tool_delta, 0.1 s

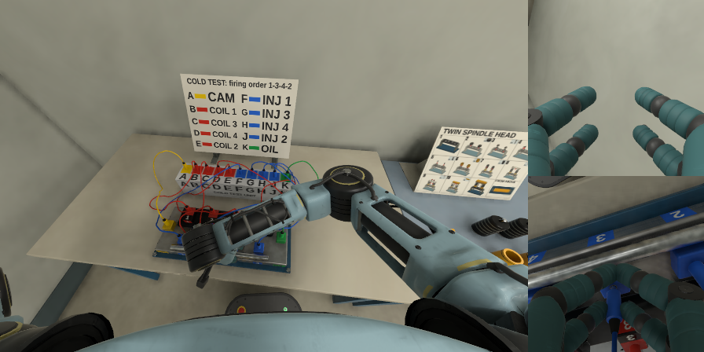R -107 557 157, 3 96 27, -92 -8 37, 0, tips 19 -5 130, 19 6 130, -19 10 130, -19 -14 131. L -423 -51 355, 11 -75 65, 47 62 63, 30, tips 19 23 131, 19 -24 131, -19 -24 131, -19 23 131. Base. Head -2 52. Camera 1470, 0 79 61, 100 0 0

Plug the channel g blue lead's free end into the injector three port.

R501500500500501501500t500509495i500486492m500485493r500518492 L500500500500500500501t500501500i500500500m500500500r500500500 B500500500 E500500
